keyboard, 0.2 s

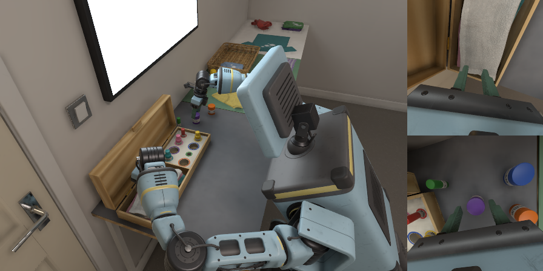R -55 833 1185, -20 98 6, 35 1 94, 61. L -217 783 607, -23 97 9, 91 25 -33, 31. Base. Camera 899, -1 64 77, 100 2 0

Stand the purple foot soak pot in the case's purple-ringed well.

R> f13
